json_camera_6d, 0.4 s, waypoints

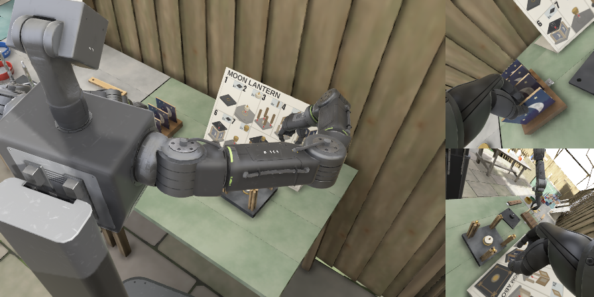R 208 -22 1286, -1 64 76, -95 -25 20, 18, tips 12 17 105, 13 61 105, 5 36 62, -8 33 55, -18 33 50. L -298 -92 1536, -1 64 76, -59 61 -53, 0, tips 13 -31 105, 18 -43 106, 3 -45 105, -11 -43 104, -24 -42 93. Base. Camera 2020, 1 -65 -76
{"right": {"position": [0.208, -0.022, 1.286], "rotation": [-0.323, 0.721, -0.613, -0.946, -0.253, 0.201], "gripper": 0.018, "thumb": [0.012, 0.017, 0.105], "index": [0.013, 0.061, 0.105], "middle": [0.005, 0.036, 0.062], "ring": [-0.008, 0.033, 0.055], "little": [-0.018, 0.033, 0.050]}, "left": {"position": [-0.298, -0.092, 1.536], "rotation": [0.808, 0.456, -0.372, -0.588, 0.614, -0.526], "gripper": 0.000, "thumb": [0.013, -0.031, 0.105], "index": [0.018, -0.043, 0.106], "middle": [0.003, -0.045, 0.105], "ring": [-0.011, -0.043, 0.104], "little": [-0.024, -0.042, 0.093]}, "base": [0.000, 0.000, 0.000]}

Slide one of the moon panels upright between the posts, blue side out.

{"right": {"position": [0.208, -0.022, 1.286], "rotation": [-0.323, 0.721, -0.613, -0.946, -0.253, 0.201], "gripper": 0.018, "thumb": [0.013, 0.017, 0.105], "index": [0.013, 0.061, 0.105], "middle": [0.005, 0.036, 0.062], "ring": [-0.008, 0.033, 0.055], "little": [-0.018, 0.033, 0.050]}, "left": {"position": [-0.298, -0.098, 1.530], "rotation": [0.810, 0.454, -0.372, -0.587, 0.615, -0.527], "gripper": 0.000, "thumb": [0.015, -0.047, 0.099], "index": [0.017, -0.035, 0.102], "middle": [0.003, -0.043, 0.104], "ring": [-0.010, -0.039, 0.102], "little": [-0.023, -0.041, 0.092]}, "base": [0.000, 0.000, 0.000]}
